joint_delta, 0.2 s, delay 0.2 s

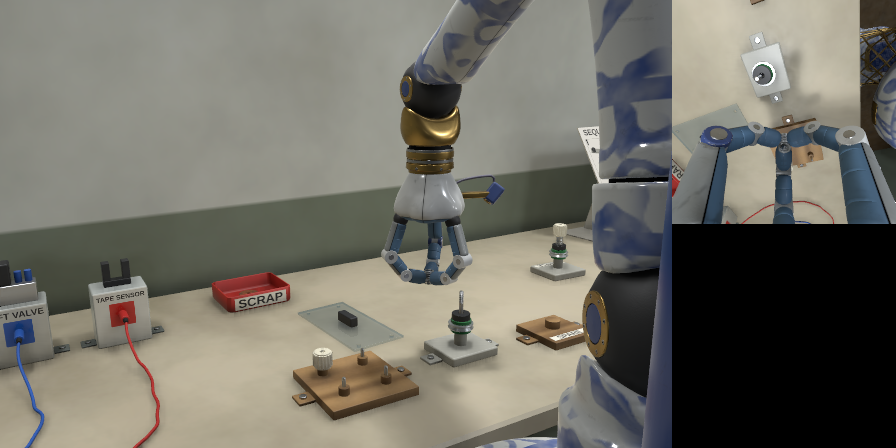R joints 30 10 23 117 -5 54 -139, 429 -58 122, 0 0 -100, -70 72 0, 8, tips 0 -12 131, 11 6 131, -10 5 132. Torso joints 499. Base. Camera -187 387 379, 87 -44 -23, -45 -89 -3

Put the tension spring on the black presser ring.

R549556470461475484389492t500504497i493496495m507496495 B500500500
